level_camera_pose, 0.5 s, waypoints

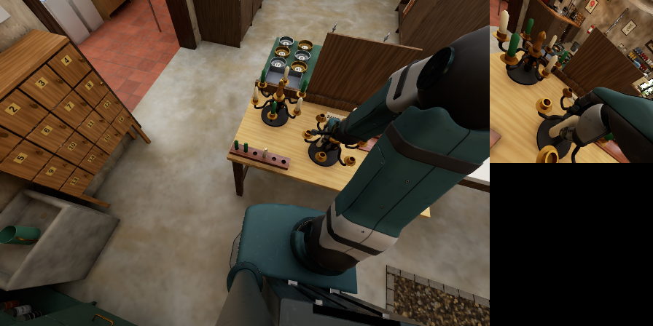R 324 657 429, -2 100 1, 38 0 92, 12, tips 16 34 124, 24 62 125, 7 61 125. Base. Camera 886, 0 90 43, 100 0 0
R581664357498600501538500592012t500500500i500500500m500500500 B500500500

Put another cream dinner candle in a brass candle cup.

R611659343499600503565499576000t501518494i498491497m499491496
